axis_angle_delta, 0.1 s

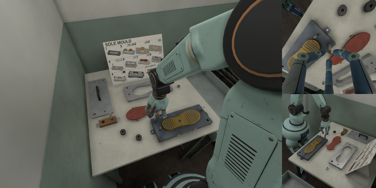R 346 -1 968, 1 -3 -100, 96 26 0, 26, tips 0 -21 146, 18 11 146, -18 10 147. Base. Head -19 50. Camera 46 185 1526, 61 -21 -76, -32 -95 0

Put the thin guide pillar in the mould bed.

position: 0.1 0.3 0.9; rotation: 0.13 -0.90 0.41 1.2; gripper: 2.4; thumb: 0.0 0.1 0.0; index: 0.0 -0.1 0.0; middle: 0.1 0.0 0.0
